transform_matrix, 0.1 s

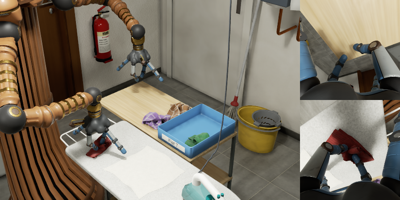R 441 -171 911, -2 7 -100, 17 98 7, 27, tips 0 -23 179, 144 0 160, 0 23 179, -146 0 157. L 416 412 979, 0 0 -100, -15 -99 0, 34, tips 0 27 179, 146 0 157, 0 -27 179, -146 0 158. Base. Camera 1269 -1575 2124, -32 80 -52, 93 36 -2
right matrix: -0.985 0.173 -0.020 0.441 0.171 0.983 0.071 -0.171 0.032 0.066 -0.997 0.911; gripper: 0.027; thumb: 0.000 -0.023 0.179; index: 0.144 0.000 0.160; middle: 0.000 0.023 0.179; ring: -0.146 0.000 0.157
left matrix: 0.988 -0.153 0.000 0.416 -0.153 -0.988 0.003 0.412 -0.001 -0.003 -1.000 0.979; gripper: 0.034; thumb: 0.000 0.027 0.179; index: 0.146 0.000 0.157; middle: 0.000 -0.027 0.179; ring: -0.146 0.000 0.158
base: 0.000 0.000 0.000

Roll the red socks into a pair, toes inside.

right matrix: -0.985 0.173 -0.026 0.441 0.172 0.983 0.059 -0.172 0.036 0.053 -0.998 0.913; gripper: 0.026; index: 0.147 0.000 0.156; middle: 0.001 0.024 0.178; ring: -0.146 0.000 0.158
left matrix: 0.988 -0.153 0.000 0.417 -0.153 -0.988 0.004 0.412 -0.001 -0.004 -1.000 0.979; ring: -0.146 0.000 0.157
